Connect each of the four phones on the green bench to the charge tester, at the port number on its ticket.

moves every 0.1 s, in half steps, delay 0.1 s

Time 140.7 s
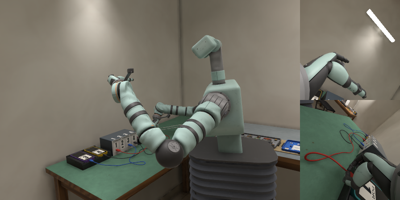C510 R502629650504600497435500424000t516529591i517542592m505537556e583590654 L467514513535495594592521467060t513511603i513411604m505463563e513570426

Rt499503499i501495497
R504496498m500500501
hold
Rm500500502
hold
R502496501t499502499i500499498m500500502
Rt499500499i499506499m500500504
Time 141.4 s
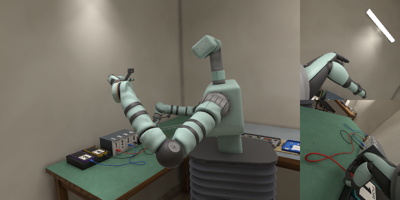C510 R502629650504600497435500424000t515529591i516542592m505537556e584590654 L467514513535495594592521467060t513511603i513411604m505463563e513570426

Rt500498499i499510499m500500505
R501492498t500497500i499509500m500500504
R505476496
R509456494
R514430491t499494501i499506500
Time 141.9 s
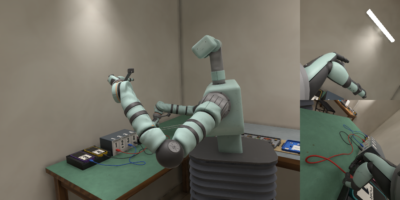C510 R503625650504600497435501424005t515526591i515552592m506537562e584589655 L467514513535495594592521467060t513511603i513411604m505463563e513570426

R519408484t499491501i499508500
R524398480
R524396480t499496499
R523404482e509452521
R519420484
